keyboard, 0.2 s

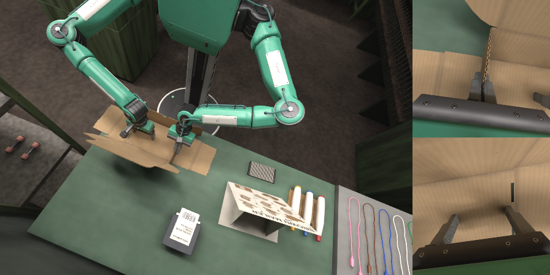R -180 849 409, 0 100 -1, -94 0 34, 90. L -13 817 318, -17 90 -41, -93 -1 38, 3. Base. Camera 864, 14 89 43, 99 -15 0

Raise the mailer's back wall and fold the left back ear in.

L> d3 f16 w8 i2 l1 x3
